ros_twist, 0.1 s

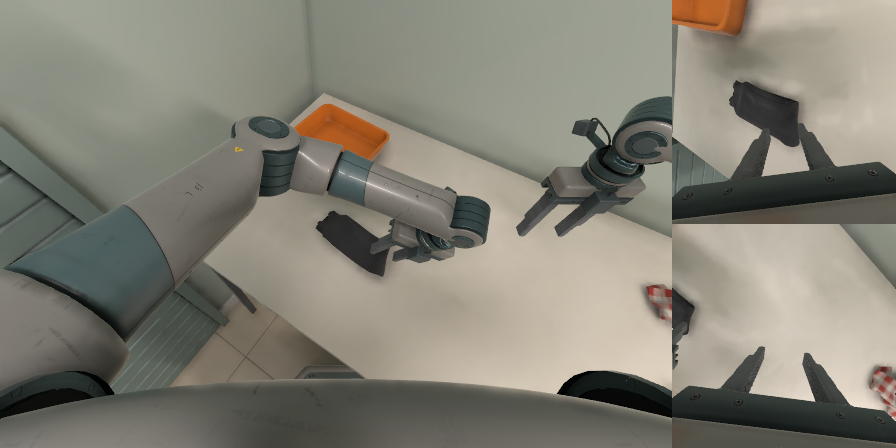R 447 -434 982, 0 0 -100, -1 -100 0, 70. L 450 -124 869, 24 35 -90, -15 -91 -39, 51. Base. Head 0 58. Camera 124 -5 1523, 53 0 -85, 0 -100 0

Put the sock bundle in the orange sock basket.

right_twist: {linear: {x: 0.000, y: 0.000, z: 0.000}, angular: {x: 0.00, y: 0.00, z: 0.00}}
right_gripper: {position: 0.070}
left_twist: {linear: {x: 0.025, y: 0.025, z: 0.034}, angular: {x: -0.32, y: 0.33, z: -0.45}}
left_gripper: {position: 0.057}
cmd_vel: {linear: {x: 0.000, y: 0.000}, angular: {z: 0.00}}
head: {pan: 0.00, tilt: 0.00}
